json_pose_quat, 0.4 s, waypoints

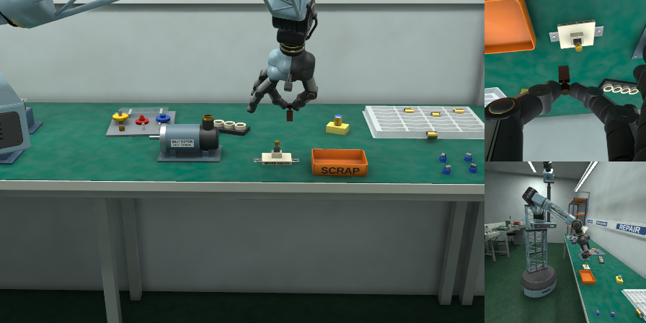R 864 158 175, 23 36 -90, -76 64 6, 8, tips 0 -17 175, 30 95 176, 0 14 177, -30 96 176. Base. Camera 27 -1075 681, 45 79 -41, 87 -49 -1
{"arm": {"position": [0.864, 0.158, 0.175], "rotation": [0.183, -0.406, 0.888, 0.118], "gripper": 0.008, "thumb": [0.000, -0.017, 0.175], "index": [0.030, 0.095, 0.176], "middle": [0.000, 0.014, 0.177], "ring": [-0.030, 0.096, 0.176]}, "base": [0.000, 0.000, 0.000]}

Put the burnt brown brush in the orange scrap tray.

{"arm": {"position": [0.953, 0.069, 0.106], "rotation": [0.189, -0.371, 0.902, 0.110], "gripper": 0.000, "thumb": [0.000, -0.004, 0.169], "index": [0.030, 0.095, 0.177], "middle": [0.000, -0.009, 0.167], "ring": [-0.030, 0.095, 0.176]}}
